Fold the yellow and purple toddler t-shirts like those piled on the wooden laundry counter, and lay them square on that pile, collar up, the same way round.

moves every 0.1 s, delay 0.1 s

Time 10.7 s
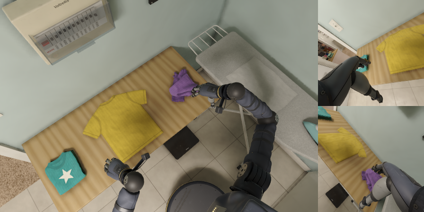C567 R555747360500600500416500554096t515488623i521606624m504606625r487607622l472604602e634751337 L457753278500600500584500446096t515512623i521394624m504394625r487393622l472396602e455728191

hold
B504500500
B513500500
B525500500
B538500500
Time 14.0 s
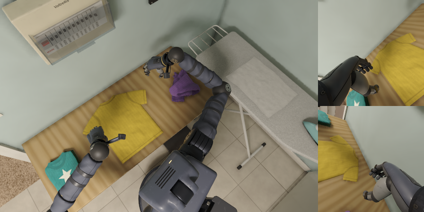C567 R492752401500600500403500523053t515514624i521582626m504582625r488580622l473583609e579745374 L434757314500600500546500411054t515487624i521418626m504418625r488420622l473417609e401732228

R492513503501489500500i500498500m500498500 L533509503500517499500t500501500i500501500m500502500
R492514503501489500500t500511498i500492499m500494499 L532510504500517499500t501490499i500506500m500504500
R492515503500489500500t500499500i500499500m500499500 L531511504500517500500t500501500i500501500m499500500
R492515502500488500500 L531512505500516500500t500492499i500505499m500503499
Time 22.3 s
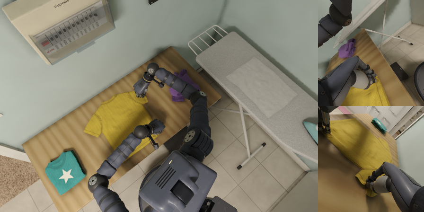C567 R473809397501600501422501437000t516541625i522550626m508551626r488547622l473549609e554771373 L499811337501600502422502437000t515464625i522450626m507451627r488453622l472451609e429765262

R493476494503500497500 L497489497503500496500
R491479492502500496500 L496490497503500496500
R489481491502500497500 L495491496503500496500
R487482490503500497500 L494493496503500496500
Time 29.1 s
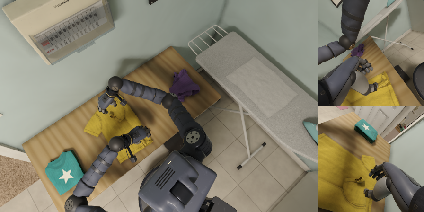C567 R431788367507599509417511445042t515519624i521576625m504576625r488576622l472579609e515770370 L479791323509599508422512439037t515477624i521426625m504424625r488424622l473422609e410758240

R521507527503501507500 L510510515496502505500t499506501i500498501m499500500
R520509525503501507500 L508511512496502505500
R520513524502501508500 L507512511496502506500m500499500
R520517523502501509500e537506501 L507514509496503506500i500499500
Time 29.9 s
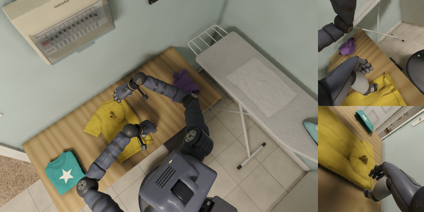C567 R446800387482597517414493449041t515519624i521575625m504576625r488576622l472578609e544776371 L485803332494600496417493444042t515482625i521425626m504425625r488424622l473422609e420756257

R502523502500500500500 L500515501500500500500
R500512500 L500509500
R500507499 L500506500
R500506499 L500506499
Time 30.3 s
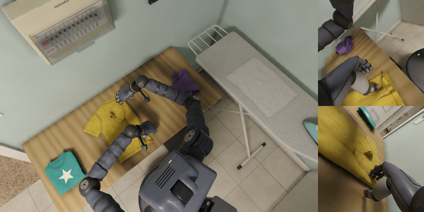C567 R446809388481597517414492449041t515519624i521575625m504576625r488576622l472578609e547779369 L485809332494600496417493444042t515482625i521425626m504425625r488424622l473422609e421759258

R500506500 L500506499
R500506500 L500506500
R500504500 L500504500
hold
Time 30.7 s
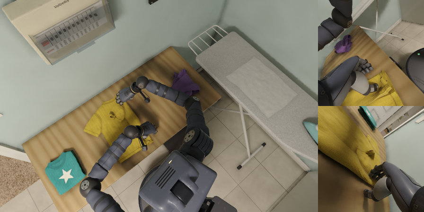C567 R446811388481597517414492449041t515519624i521575625m504576625r488576622l472578609e547780368 L485811332494600496417493444042t515482625i521425626m504425625r488424622l473422609e422760257

hold
Rt500499500i500501500 Lt501500500
Rt500503500i500496500m500496500r500496500l500496500 Lt501495500i500505500m500503501r500504500l500503500
R499501499t500504500i500495500m500495500r500495500 L499501499t500494500m500504501r500505500l500504500
R497502498i500495500m500495500r500495500l500496500 L497502498i500506500m500505500r500505500
R496502497t500504500i500495500m500495500r500495500l500495500 L496502498t500495500i500506500m500506500r500505500l500504500
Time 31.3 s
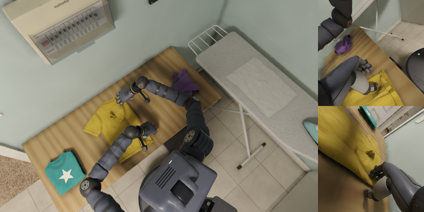C567 R446811387481597517414493449037t515520624i521573625m504573625r488573622l472575609e547780368 L485811332494600496417493444036t515479625i521428626m504427626r488427622l473424609e422760257

R496503498t500504500i500495500m500495500r500495500l500495500 L496502498t500495500i500506500m500506500r500505500l500504500
R496503498t501504500i500495500m500495500r500495500l500495500 L496502498t500495500i500506500m500505500r500505500l500504500
R497503498t501504500i500495500m500495500r500495500l500495500 L496502498t500495500i500506500m500506500r500505500l500505500
R497503498t501505500i500496500m500495500r500495500l500494500 L495502498t500495500i500506500m500506500r500505500l500505500
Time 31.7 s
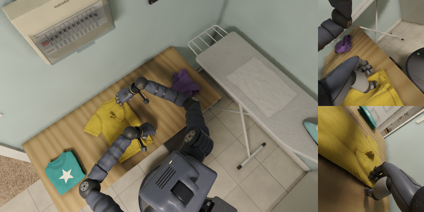C567 R445811386481597517414492449027t514524624i521566625m504567625r488567622l472569609e546780368 L484811331495600497417494444024t515473625i521434626m504434626r488433622l473429609e421761256

R497503498i500496500m500495500r500495500l500494500 L495502498t500495500i500507500m500506500r500505500l500505500
R497503498t500505500i500496500m500495500r500495500l501494500 L496502498t500496500i500507500m500506500r500505500l500505500
R496503497t500505500i500496500m500495500r500495500l501494500 L496502498t500496500i500507500m500506500r500505500l500505500
R496503497t500505500i501497500m500495500r500495500l500494500 L495502498t500496500i500507499m500506499r500505500l500506500
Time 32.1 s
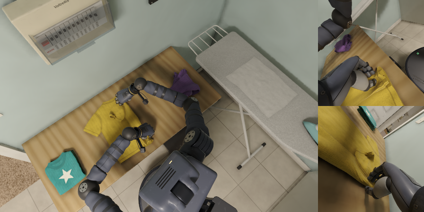C567 R444811386481597517414492449017t515528624i520560625m504561625r488561622l472562609e545780368 L483811330494600497417493444011t515467624i521441626m504441626r488439622l473435609e420761255

R497502498t500505500i501497501m500495500r500495500l500494500 L495502498t500495500i500508499m500507499r500505500l500506500
Rt500505500m500495500r500495500l500494500 L497502498t500495500i500508499m500507499r500505500l500506500
R499503499t500506500i500497501m500495500r500495500l500494500 Lt500495500i500507498m500507499r500505500l500506500
Rt500506500i500496500m500495500r500495500l500494500 Lt501494499m500506499r500506500l500506500
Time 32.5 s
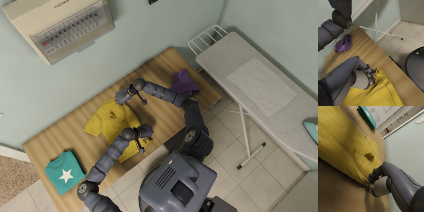C567 R442811385481597517414492449006t515533625i521554625m504554625r488555622l472554610e544781368 L482811329494600497417493444000t514463625i521448626m504447626r488445622l472443610e419761254

Rt500507500i500495500m500495500r500495500 Lt501492498m500503499r500506500l500507500
Rt500508499i500495499m500495499r500495500 Lt503479492i498512495m501506496
Rt501511497m500497499 Lt505468485i498518492m501509495
Rt503525491i499489495m500493496 Lt506464482i498521490m501510494
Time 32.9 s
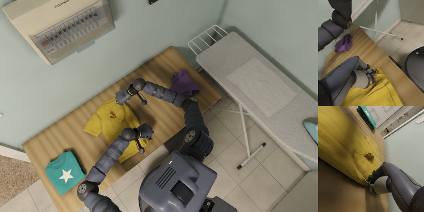C567 R442811385481597517414492449001t514535626i521551626m504550626r488549622l472549610e544781368 L482811329494600497417493444000t514462625i521449626m504450626r488452622l472450610e419761254

Rt504536483i498482492m501490494 Lt506465482
Rt505540481i498480491m501489494
hold
hold
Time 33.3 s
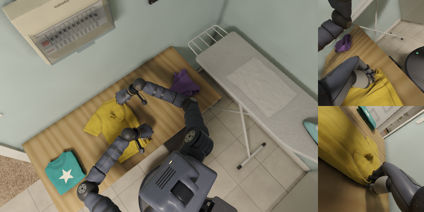C567 R442811385481597517414492449000t514537626i521551626m502550626r488547622l472548610e544781368 L482811329494600497417493444000t514461625i521449626m504450625r488453622l472451610e419761254

Ri498479490m504488494
R500503500 L498502500
R498495499501500498500t505539480 L496494498500500499500
R495485497502500497500 L494484496501500497500e491492493
R491477495502500497500 L491477495502499496500
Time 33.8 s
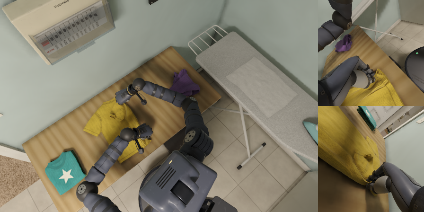C567 R442810384483597518414494449000t514537626i521552626m502549626r488547622l472548610e543780368 L481810329495600497417494444000t514461624i521448626m504450625r488453622l472451610e419760253

R490474493502500497500 L489475493503499496500
R488475491503500497500 L488477491503500496500
R486478490503500497500 L487479490503500495500
R485480490502500496500 L485481490503500495500
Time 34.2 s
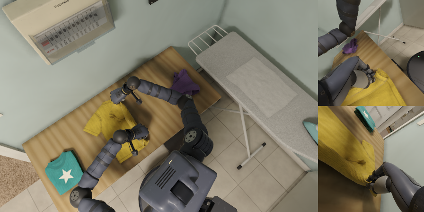C567 R437799381487597521414500449000t514537626i521552626m502550626r488547622l472548610e537777370 L476799326501600501417502444000t514461624i521449626m504450625r488453622l472451610e413757248

R485480490502500496500 L484483489503500495500
R484481488502500497500 L483484488503500496500
R483482488502500497500 L483484488503500496500
R482483488503500496500 L482484488503500495500
